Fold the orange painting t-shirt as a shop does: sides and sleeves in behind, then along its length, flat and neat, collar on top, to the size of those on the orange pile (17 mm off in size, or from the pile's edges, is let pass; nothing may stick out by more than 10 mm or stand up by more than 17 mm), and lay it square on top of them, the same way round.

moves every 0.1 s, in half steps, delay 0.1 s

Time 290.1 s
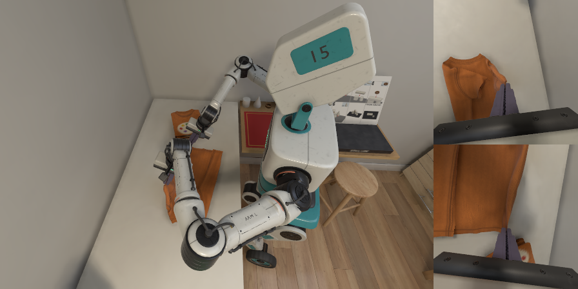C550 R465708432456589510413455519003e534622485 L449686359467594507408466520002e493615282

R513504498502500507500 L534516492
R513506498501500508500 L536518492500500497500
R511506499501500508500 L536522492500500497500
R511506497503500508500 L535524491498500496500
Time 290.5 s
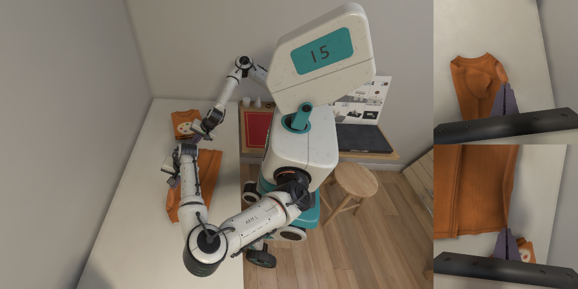C550 R468709432452587510415450519003e535623486 L456689358468594507408467520002e494617280

R511506497503500508500 L535526491
R510506498502500507500e500500500 L535526491498500496500
R510506498502500507500 L534526492
R510506498502500507500 L534528492498500496500e501504496
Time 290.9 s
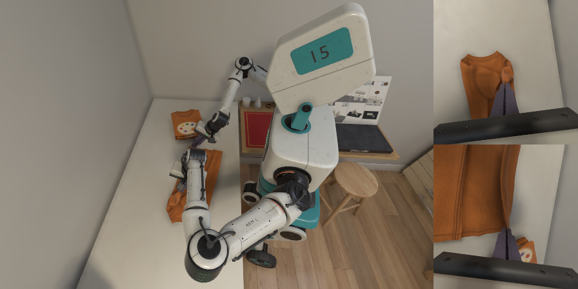C550 R470711432446583512419445518003e535624486 L465696356471595506407470521002e494619278

R510508498502500507500 L531530493500500494500e501504496
R510508498502500507500 L529528494500500494500
R508508499502500507500 L528528493500500494500
R508508499502500507500 L524528494498500496500
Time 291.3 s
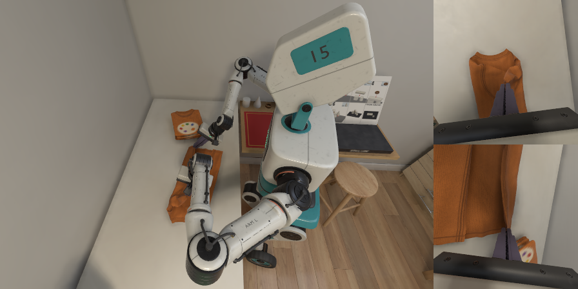C550 R472712431441580513422440517003e534626486 L472702354474596506406473521002e494621277

R506506500500500506500 L522526496498500496500
R504506498500500503500 L520526496
R506506500500500503500 L515524495500500497500
R504504498 L513522498500500497500
